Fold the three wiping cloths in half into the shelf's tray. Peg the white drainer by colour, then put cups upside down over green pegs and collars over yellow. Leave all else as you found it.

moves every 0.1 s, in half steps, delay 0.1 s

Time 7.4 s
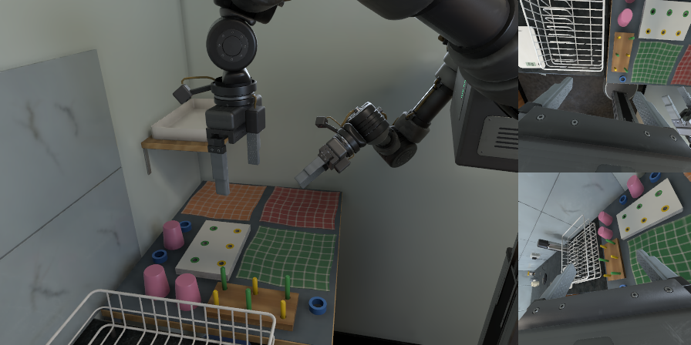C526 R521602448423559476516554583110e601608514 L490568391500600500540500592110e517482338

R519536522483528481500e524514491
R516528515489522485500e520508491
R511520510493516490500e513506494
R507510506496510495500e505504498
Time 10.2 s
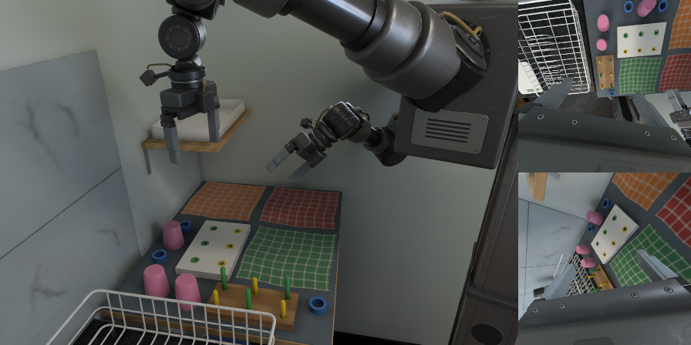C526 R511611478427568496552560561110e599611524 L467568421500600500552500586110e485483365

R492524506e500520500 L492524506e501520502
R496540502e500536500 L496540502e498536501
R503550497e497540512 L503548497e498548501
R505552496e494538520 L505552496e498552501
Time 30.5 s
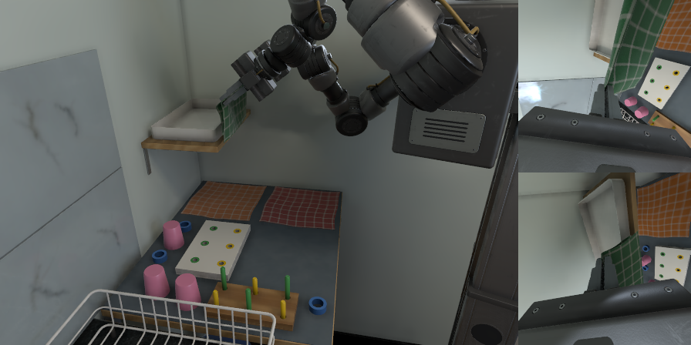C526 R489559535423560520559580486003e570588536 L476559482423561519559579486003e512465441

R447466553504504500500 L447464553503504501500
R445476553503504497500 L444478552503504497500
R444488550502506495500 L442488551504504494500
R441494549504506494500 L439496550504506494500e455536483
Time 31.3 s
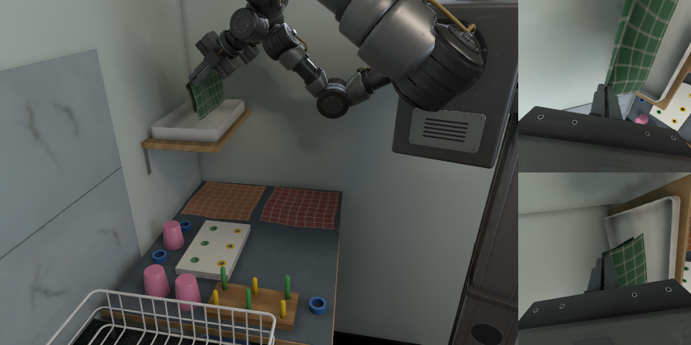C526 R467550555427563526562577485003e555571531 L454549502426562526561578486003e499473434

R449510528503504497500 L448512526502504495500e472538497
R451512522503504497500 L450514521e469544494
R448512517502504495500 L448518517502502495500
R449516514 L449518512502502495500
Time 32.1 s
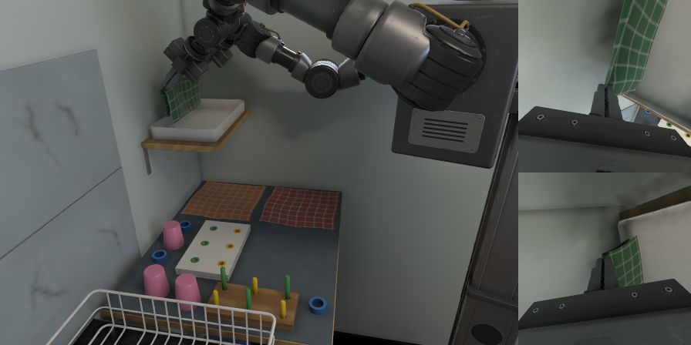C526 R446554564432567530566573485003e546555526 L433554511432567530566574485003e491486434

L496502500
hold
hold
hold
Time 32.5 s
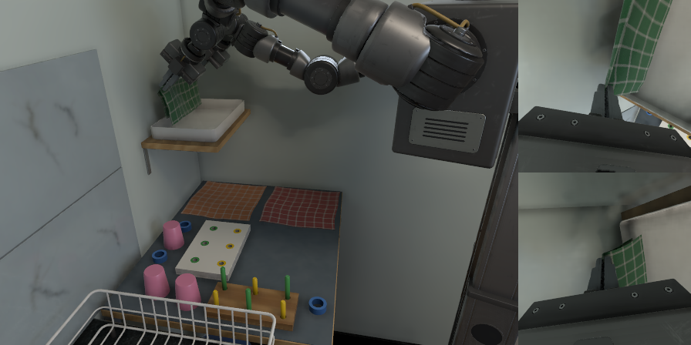C526 R444555564433568530566573484003e546553526 L431555512432567530566573484003e490487434

hold
hold
L500498500
hold
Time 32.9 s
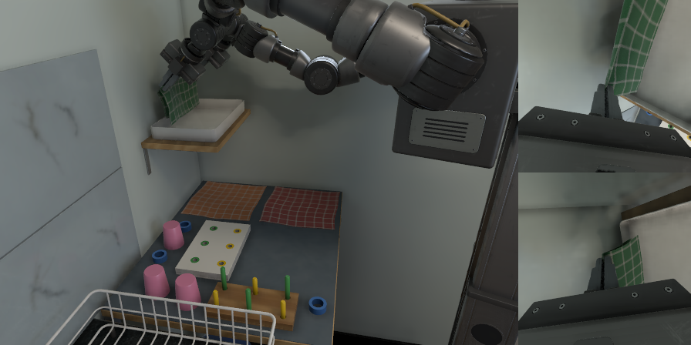C526 R444555564433567530566573484003e546553526 L431555512432567530566573484003e490487434

hold
hold
R501500502
hold
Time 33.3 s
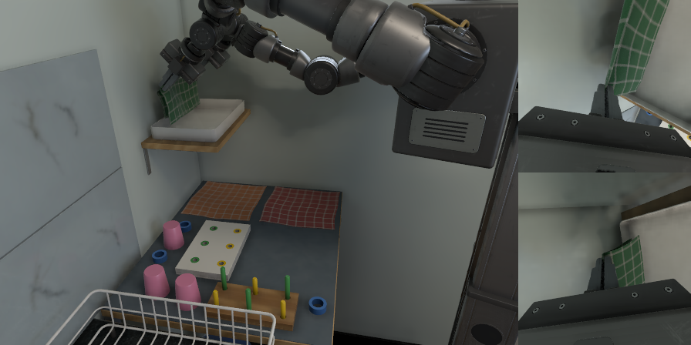C526 R444555564433567530566573484003e546553526 L431555512432567530566573484003e490487434

hold
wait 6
R500502500 L500502500
R498504501 L497504499
R495508502499502498500 L494508501499500498500
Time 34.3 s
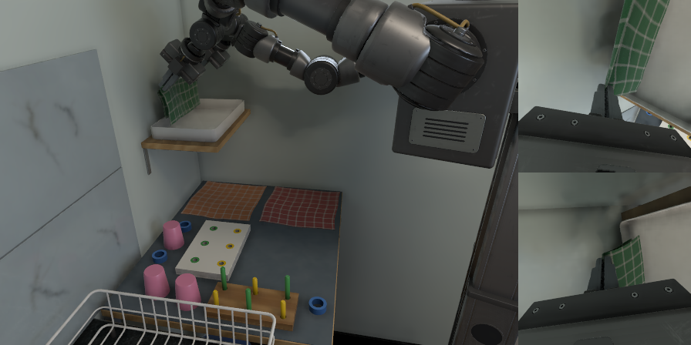C526 R444555565433567530566573484003e546553526 L431555512432567530566573484003e490487434

R490512502 L490512502
R486516504 L488518503
R486522504501500497500 L486524502499500498500
R488526503 L487526501e486532498
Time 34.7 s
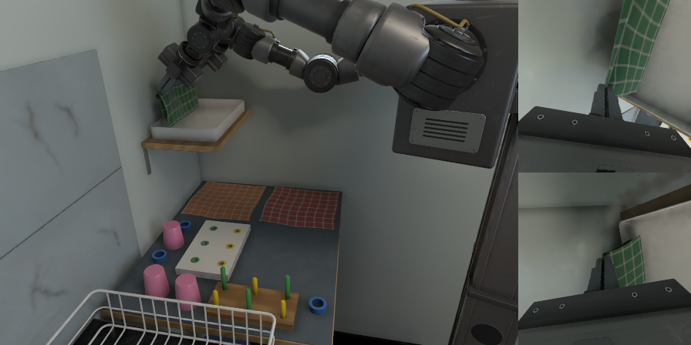C526 R442558565433568530567573484003e545552526 L429558512433568530567573484003e489489435

R495530502500500496500 L494530501501500497500
R508528499 L507528497500500496500
R520522495498500496500 L519522494
R530518493498500496500 L529516491498500496500
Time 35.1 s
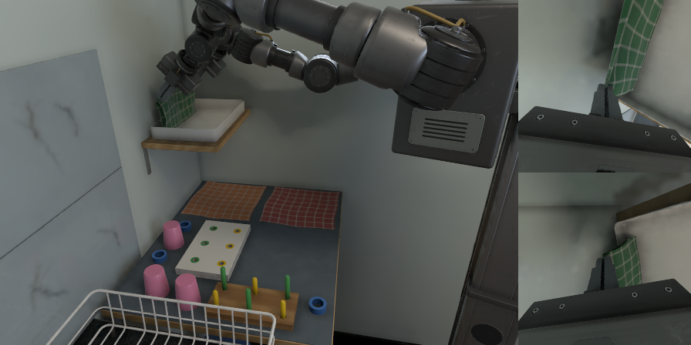C526 R441563565435570530568571484003e545552526 L428563513435569530568571484003e487495435

R532514494 L532514492498500496500
R532518494500500496500 L532516492498500496500
R530520493 L530518493498500496500
R528518494500500496500 L528520494500500496500
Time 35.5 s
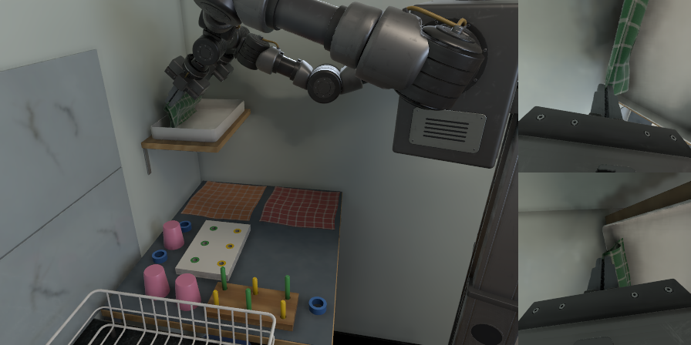C526 R448567564437571530570569484003e548560526 L434567511436571530570569483003e486495434

R528520494498500495500 L528520494500500496500
R528520494498502495500 L529520491498500495500
R530520493498502495500 L529520491498500495500
R530522493499500494500 L530522493e501500502
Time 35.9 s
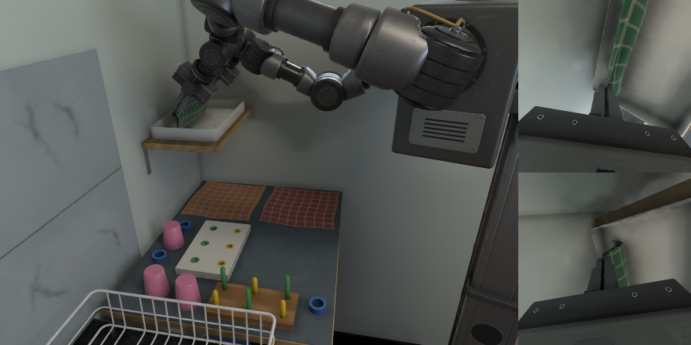C526 R452570563439573529572567483003e551565526 L439571510438573529572567483003e486496433

R526522495 L528524494498500496500
R524524496499500494500 L525522493498500495500
R524524496499500494500 L525522493499500492500
R524522496499500494500 L524522494499500494500
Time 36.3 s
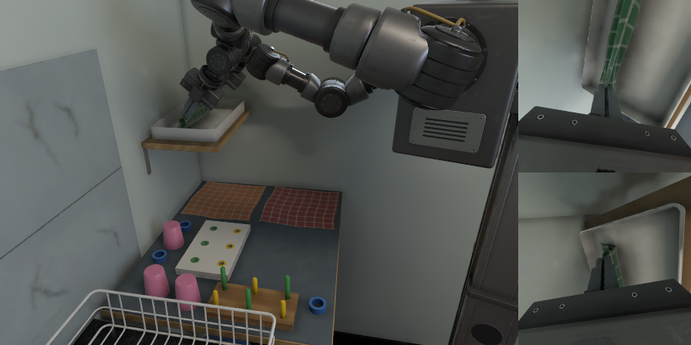C526 R458575561441576529574565482003e554571527 L445575509441575529574565482003e486496434

R524522494498500495500 L524522494499500494500
R524520494499500492500 L522520495497500493500
R523522496499500492500 L522520495497500493500
R519520498499500492500 L520520495499500492500
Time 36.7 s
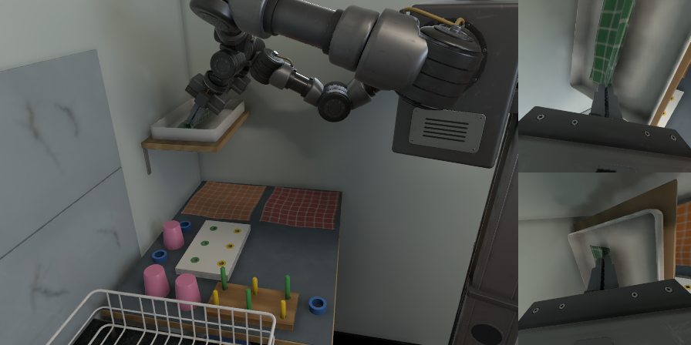C526 R462579560444578528577561482003e556574529 L449579507444578528577561482003e485498433

R516520497 L518520496499500494500
R515518495498500495500 L514518496
R515518495 L513518494498500496500
R513516499500502496500 L514516496498500496500
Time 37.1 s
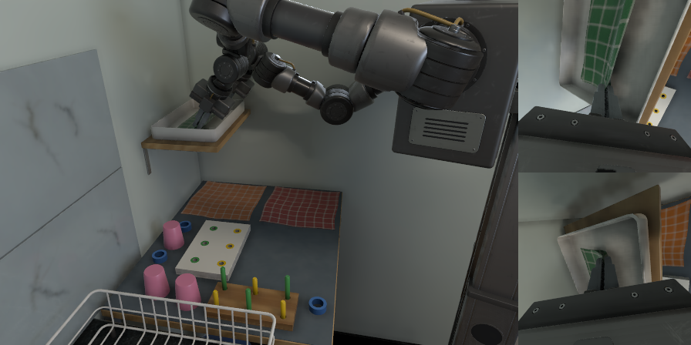C526 R466584559448581526580557481003e558577529 L453584507448581527579558481003e484500433

R513516499 L512514497498500496500
R508512499 L510512498
R506508499499500498500 L505508498
hold
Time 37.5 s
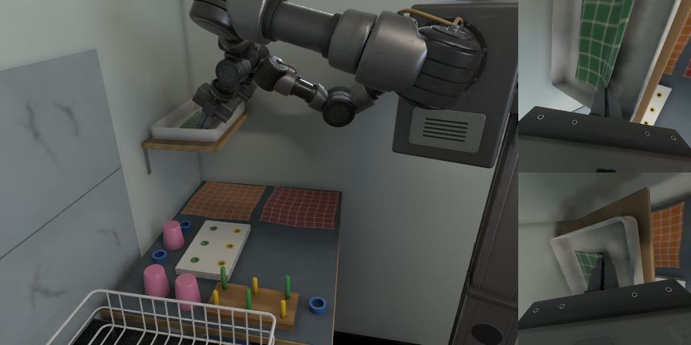C526 R468586559449582527580556481003e560579530 L455586506449582527580556481003e484501434

hold
hold
R500498500500500500515 L500500500499500498515
hold
R500500500
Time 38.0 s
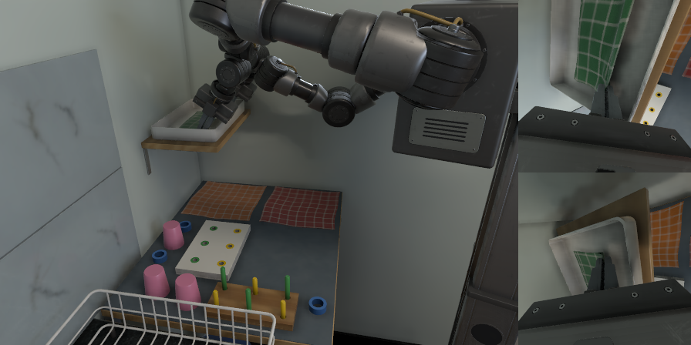C526 R468587559450582527581556480003e560579530 L455587506449582527581556480006e484501434

hold
R502496499 L502496499
R504490498 L504490498501498502500
R508480499499498503500 L510478498e508478503
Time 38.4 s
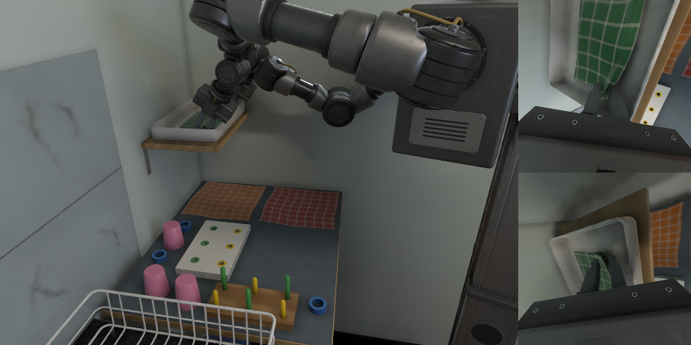C526 R468587559450582527581556480018e560579530 L455587506450582526581555480018e484501434

R514466496 L514466498499498503500
R520454495498498505500 L518454496498498505500
R522446495498498505500 L523448496498498505500
R526446495498498505503 L526444495498498505500
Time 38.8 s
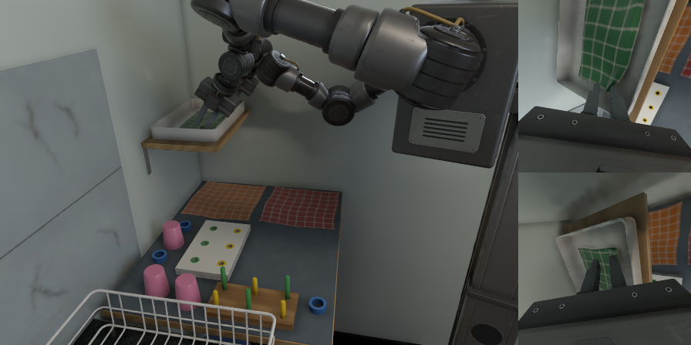C526 R470581558448581526580557481018e560578532 L457581506448581526580557481018e486496434

R530448493498496505500 L532448494498498505500
R541456488498496510509 L542456492499498507508
R556468483497494512500 L558468491498496510500e537458527
R567480478497494517507 L571478492497496512516e558448546
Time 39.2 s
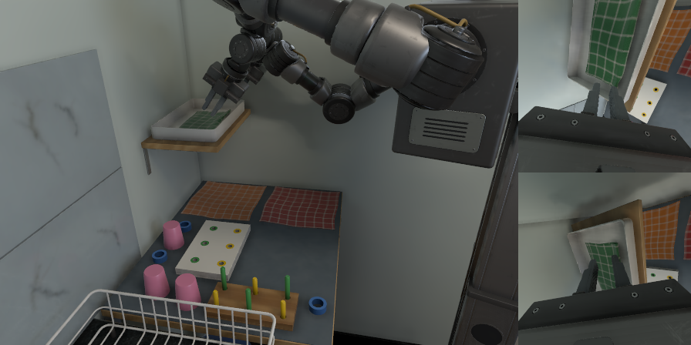C526 R476571557444579523577561482027e562579536 L463571504444579524578560482018e489489435

R573486478497494517500 L580484492496494515500e573444559
R570492479496494515505 L575490492497494512504e571454555
R558494482497494512500 L563494493498496510500e568462548
R541498484497496508500 L543496494498498505500e555472534
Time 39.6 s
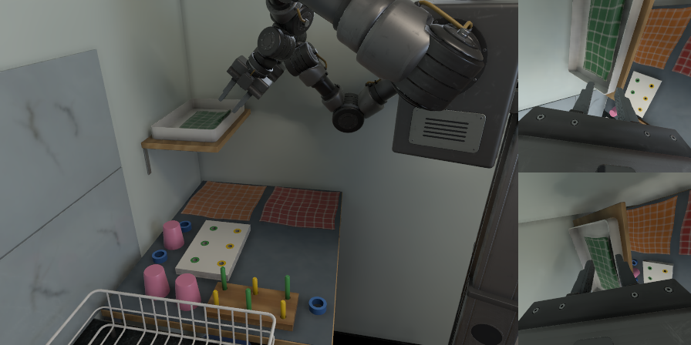C526 R490567553434573519571569484039e571587538 L478567503436574521573567483038e502479445

R524498489498498505500 L525498493497498503500
R513500494499498503500 L514500496499498503500
hold
L503498501500500500503
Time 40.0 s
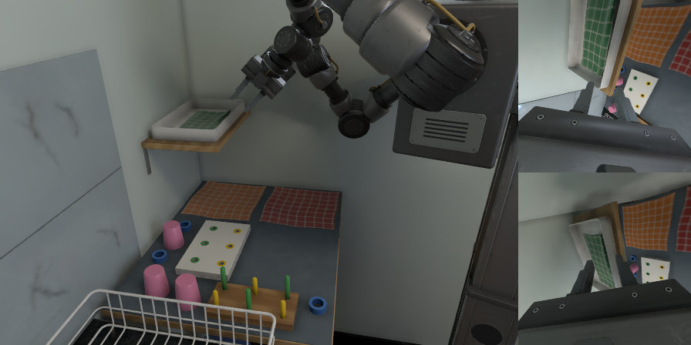C526 R496567550430570517568572484039e575592537 L485567501434572519570569484038e510475450

L500498500
hold
R499498498
hold
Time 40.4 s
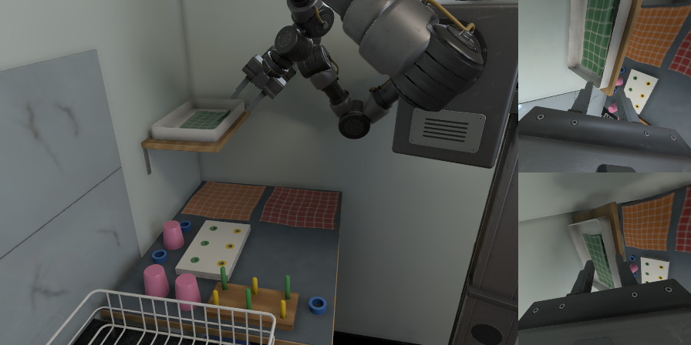C526 R496567551430570516568572484039e575592537 L485567502434572519570569484041e510475450

hold
hold
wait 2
R499500498
hold
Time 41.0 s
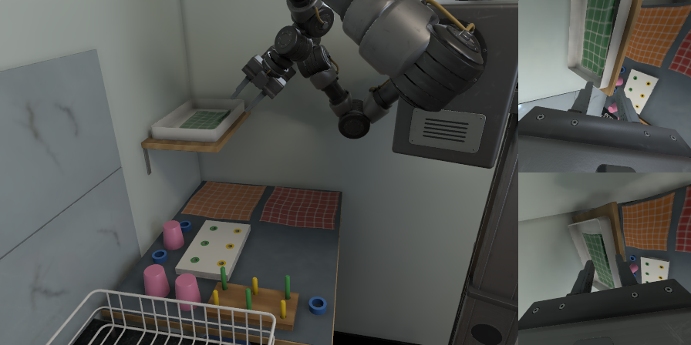C526 R496567550430570516568572484039e575592537 L485567502434572519570569484041e510475450

hold
hold
R504504498 L504506500
R506512499499500498503 L507512501499500498500
R511524500498500496500 L512524501498500496500
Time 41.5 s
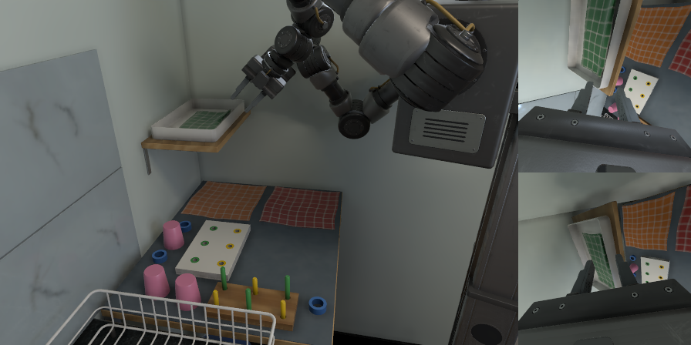C526 R496567550430570516568572484039e575592537 L485567502434572519571569484041e510475450

R517536499498500495500 L517536503498500495503
R523552496497500493500 L524552504497500493500
R527566497497500493504 L530564504496498491504
R534580498496498491500 L537580505497498488500e500550533
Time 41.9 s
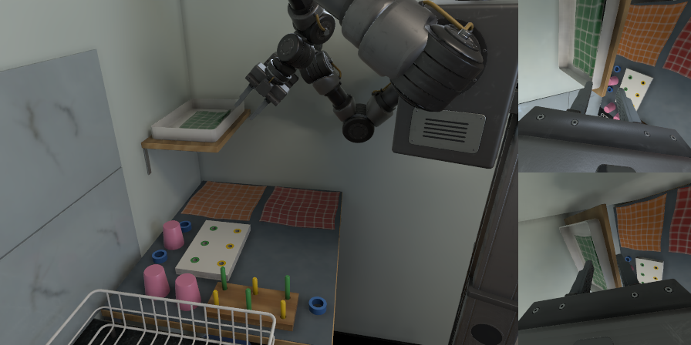C526 R499574550433572515570569483042e579596536 L488574502436575518573566483044e509480453

R540592497495498489503 L544592504495500485503e501560537
R544598495496498486500 L547600507495500485500e501566537
R546606495495500485500 L550606508494500483500
R548608496495500485500 L550606508494498483500e492592530
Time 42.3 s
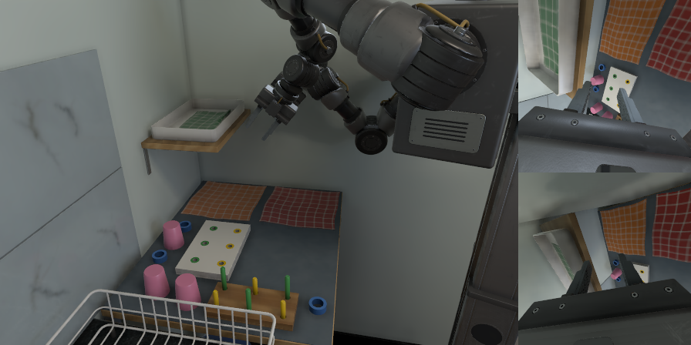C526 R507591549438577512575564482049e589605530 L496591503443581515579559481048e510491460

R548608496495500485503 L549606506494498483504e486602522
R549608497495500478500 L550608504493500479500
R550610499496500471500 L552610503493500475500e483606506
R552610503497502464500e525508502 L550608504493500470500e477606493
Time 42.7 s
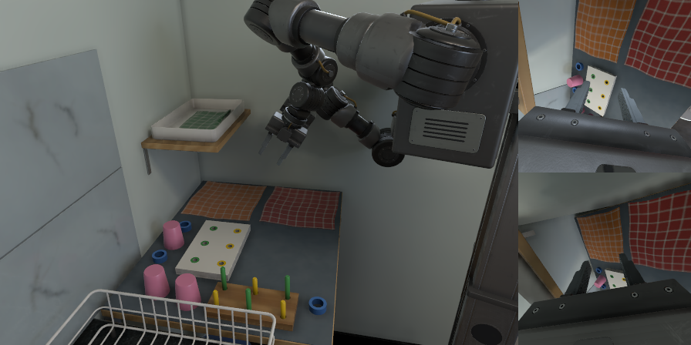C526 R515610548445583510581556481052e601612523 L505610505452587511585550480052e508510466

R553612505498502461500e536508512 L552610503494500468500e475614483
R553608506498502461500 L549608502494500468500e483610481
R555608506498502461500 L551608501494500468500e491608480
R553600505496502462500 L549602502494500468500e500606480
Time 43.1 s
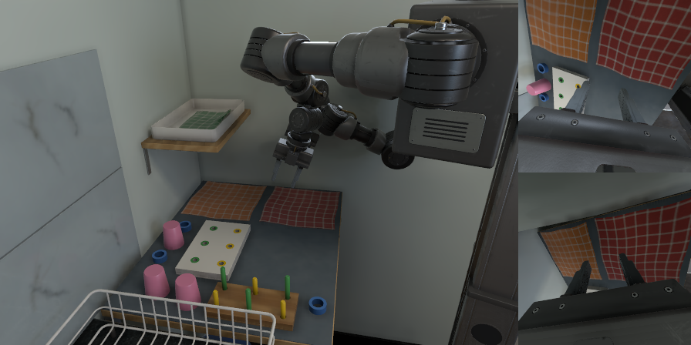C526 R527634549470595508592531479052e608614524 L516634505473596506593528478052e504532463

R548592504496502467500 L545592502493500470500e507594481
R538576502497502473500 L533576500496500476500e513574490
R527560501499500478500 L525560502496502482500
R516552501500500485500 L514554502500502489500
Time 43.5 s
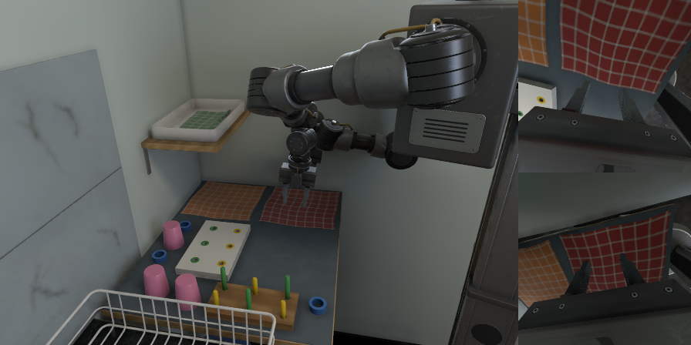C526 R536653550492600506597509477052e610615525 L525653506492600501597508477052e505551460

R510552502 L509554500499500494500e516552491
R504548500498500496500 L504548500500498496500e515550489
R502544499498500496500 L501544497e515536493
R500532500 L500532500501500497500e513522499
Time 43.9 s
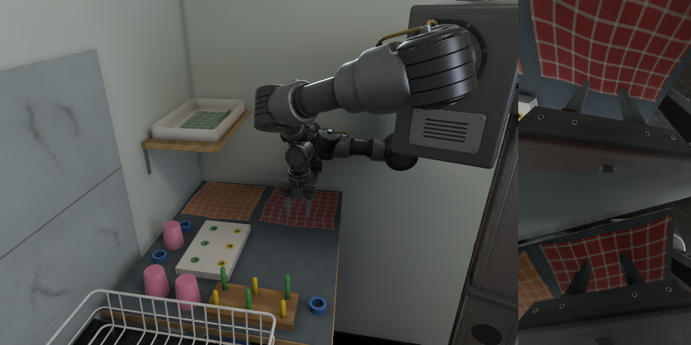C526 R539663551500600505597501477052e610615523 L527663506499600500597501477052e509560459

R500520500 L502522499
R501508502
L500502500500500500500
R500500500
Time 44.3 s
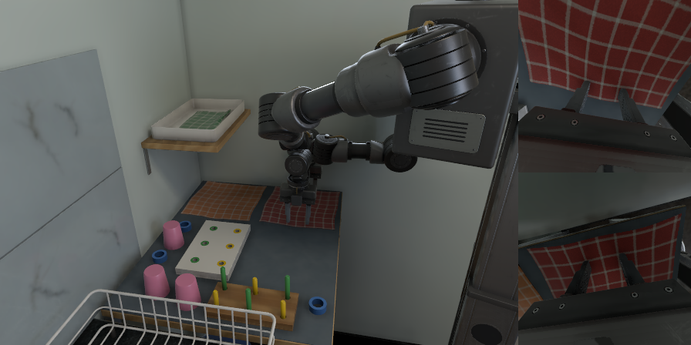C526 R539668551501600505597500477052e608615520 L527669506500600500597500477052e511563459

hold
hold
R500502500 L500502500
R500504500
R500504500 L502504499
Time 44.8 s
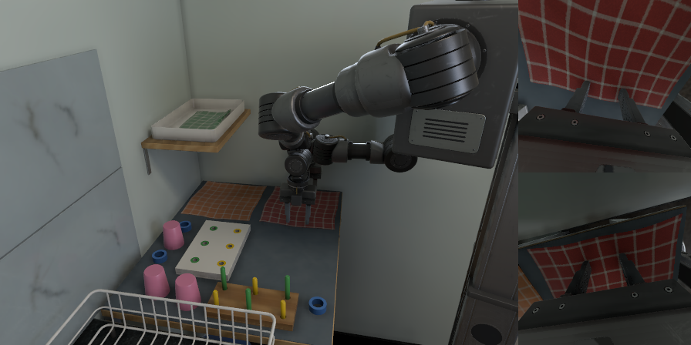C526 R539668551501600505597500477052e608615520 L527668506500600500597500477052e511563459

R500504500 L500506500
R500506500 L500506500
L500508500
R500506500500500500494 L500506500500500500494
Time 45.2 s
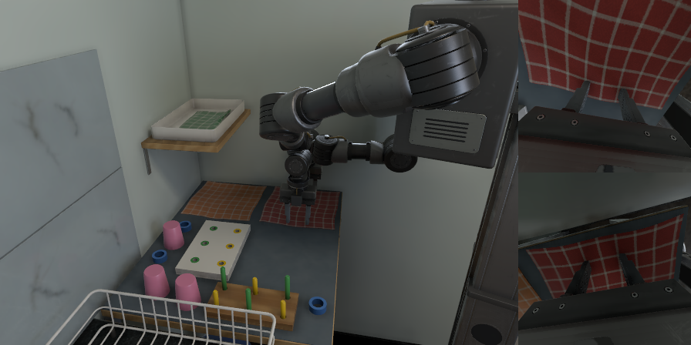C526 R539669551501600505597500477052e608615520 L527669506500600500597500477052e511564459

hold
hold
hold
hold
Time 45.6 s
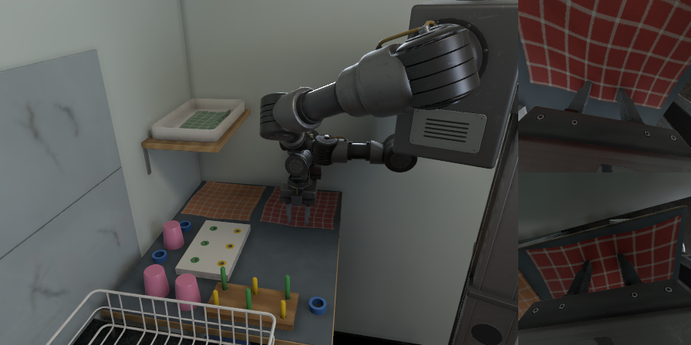C526 R539669551501600505597500477047e608615520 L527669506500600500597500477047e511564459

hold
R498506501500500500497 L499506498500500500496
hold
hold
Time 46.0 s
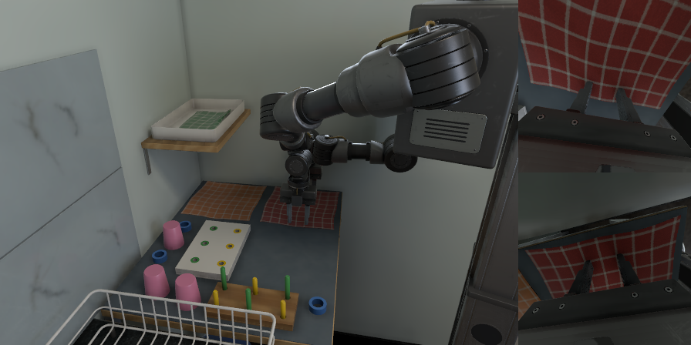C526 R539669551501600505597500477044e608615520 L527669506500600500597500477043e511564459

hold
R500504500500500500494 L497506499500500500495
hold
R498506501
hold
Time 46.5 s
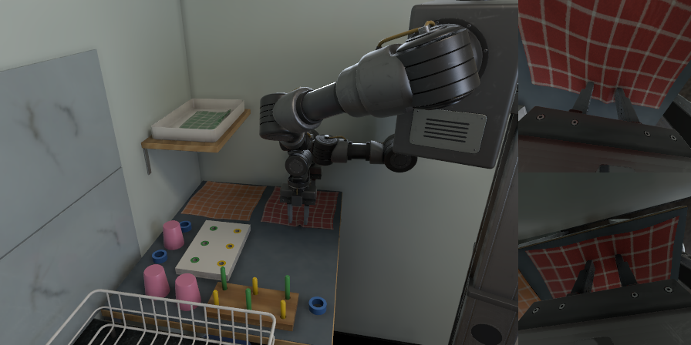C526 R539669551501600505597500477039e608615520 L527669506500600500597500477039e511564459

R498506501500500500496 L497504499500500500496
hold
L498506501
R500506500
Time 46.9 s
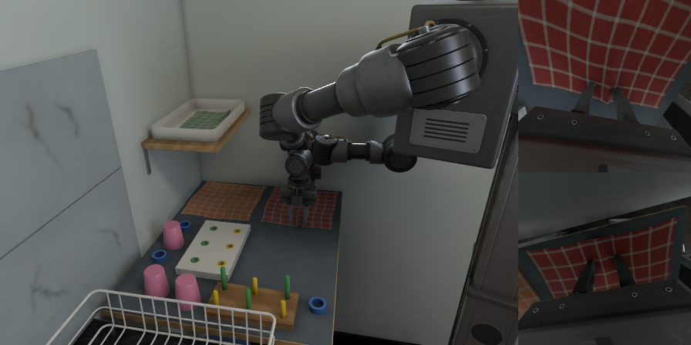C526 R539669551501600504597500477035e608615520 L527669506500600500597500477035e511564459

R500506500503500501496 L497506499498500501495
hold
R500506500500500500500
hold
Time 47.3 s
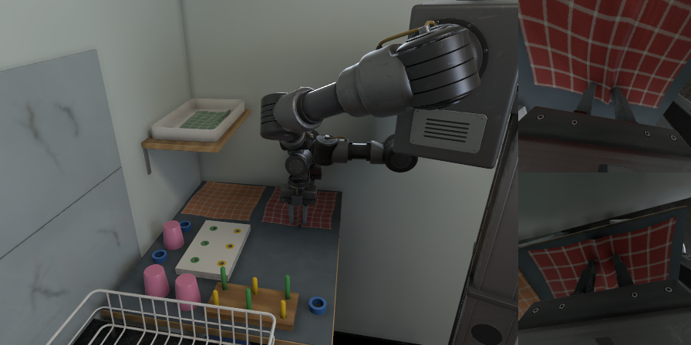C526 R539669551501600505597500477031e608615520 L527669506500600500597500477031e511564459

R498506501500500500495 L497506499500500500495
hold
hold
hold
R498506501500502500496 L498506501500500500496
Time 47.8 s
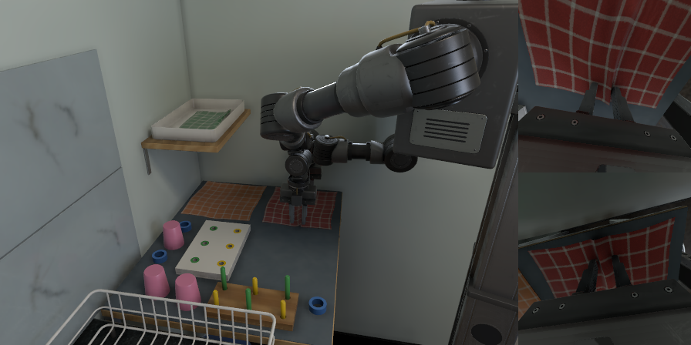C526 R539669551501600505597500477027e608615520 L527669506500600500597500477027e511564459

hold
hold
hold
R500506500500500500495 L498506501500500500494
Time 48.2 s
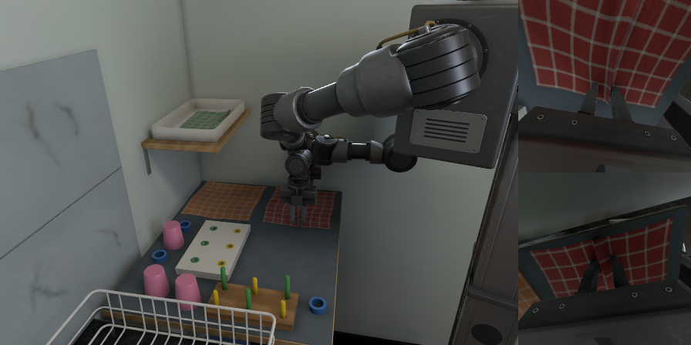C526 R539669551501600505597500476024e608615520 L527669506500600500597500477024e511564459

hold
hold
hold
R500506500500500500495 L500506500500500500496
hold
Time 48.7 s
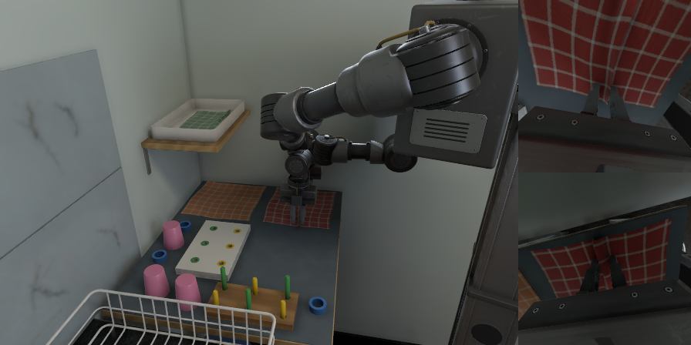C526 R539669551501600505597500477019e608615520 L527669506500600500597500477019e511564459

hold
hold
R498506501500500500496 L497506499500500500495
hold
L497506499
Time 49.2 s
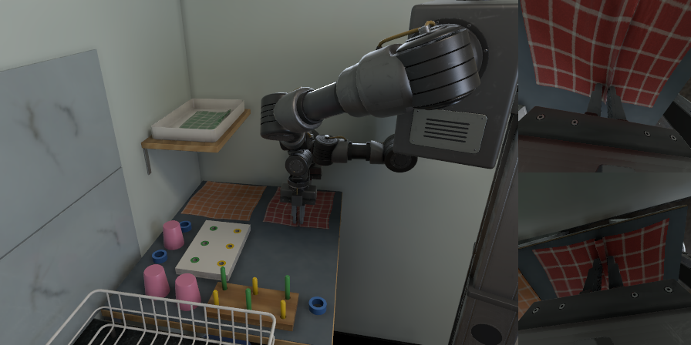C526 R539669551501600505597500477012e608615520 L527669506500600500597500477011e511564459

hold
R498506501500500500496 L497506499500500500497
hold
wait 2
L496506500500500500497
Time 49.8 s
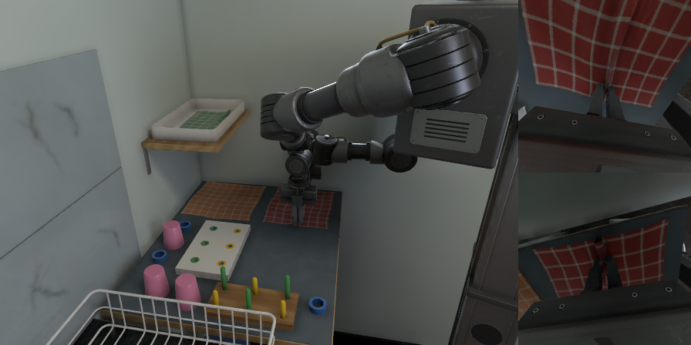C526 R539669551501600505597500477010e608615520 L527669506500600500597500477008e511564459

hold
L496508500500500500505
L496506500
R498502501 L498502501
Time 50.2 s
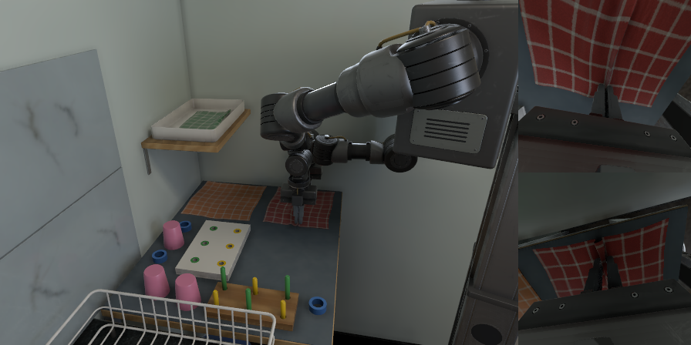C526 R539669551501600505597500477010e608615520 L528669506500600500597500477002e511564459

hold
R498502501500500500496
hold
hold
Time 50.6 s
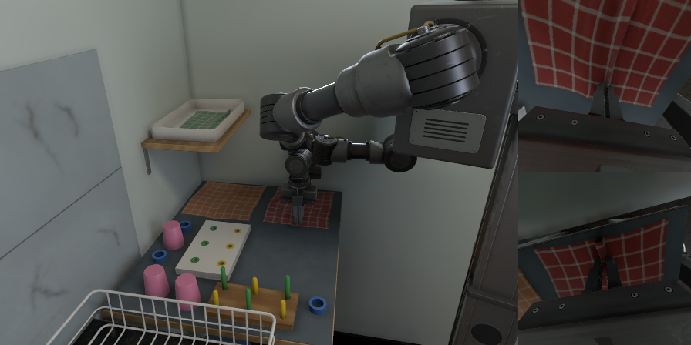C526 R538669551501600505597500477010e608615520 L527669506500600500597500477005e511564459

R500504500500500500504 L498502501500500500497
hold
R500504500500500500495
hold
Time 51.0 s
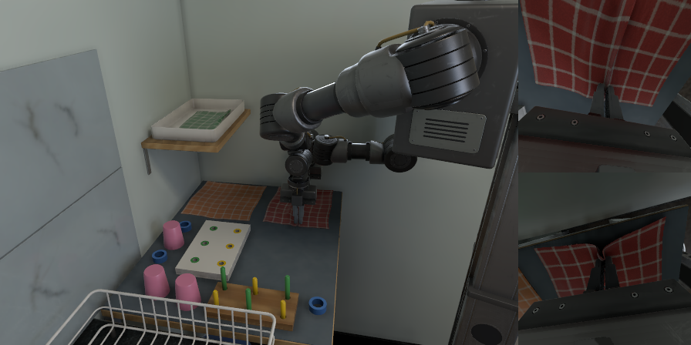C526 R538669551501600505597500477004e608615520 L527669506500600500597500477003e511564459

hold
hold
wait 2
R500498500 L500496500
R498492501501500502500 L498490501501500502500
